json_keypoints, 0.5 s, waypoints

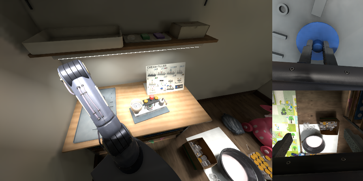R 326 -344 342, 0 0 -100, 47 88 0, 110. L 143 591 31, 0 0 -100, -93 37 0, 21. Base. Head 43 47. Camera 29 55 749, 50 46 -73, 68 -73 0
{"right": {"points": [326.1, -343.6, 462.0, 294.9, -401.2, 342.2, 356.4, -286.7, 341.7]}, "left": {"points": [143.0, 591.6, 150.6, 124.2, 598.6, 30.6, 162.0, 583.6, 30.7]}, "base": [0.0, 0.0, 0.000], "head": [0.750, 0.824]}

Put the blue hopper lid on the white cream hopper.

{"right": {"points": [326.1, -344.2, 461.8, 295.0, -401.7, 342.0, 356.4, -287.1, 341.6]}, "left": {"points": [189.6, 513.2, 272.3, 172.4, 520.0, 152.4, 205.3, 505.6, 152.2]}}
